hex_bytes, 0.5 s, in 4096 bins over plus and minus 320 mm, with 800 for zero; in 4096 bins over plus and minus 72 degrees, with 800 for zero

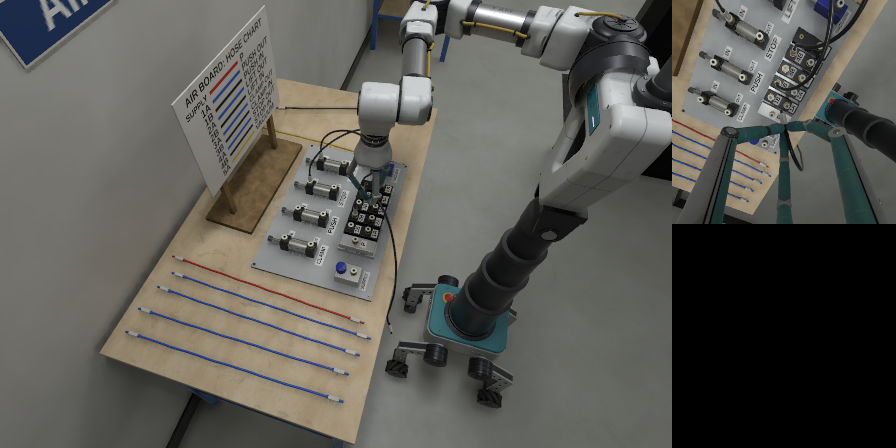R 80 772 605, 1 100 0, 94 -1 -33, 3, tips 0 -6 199, 9 6 200, -6 4 200. Base. Camera 1841, 0 83 56, 100 1 0

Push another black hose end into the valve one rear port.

7FE7F88058037FE7FFFFF8007F280880E80A8087F1809807800800800
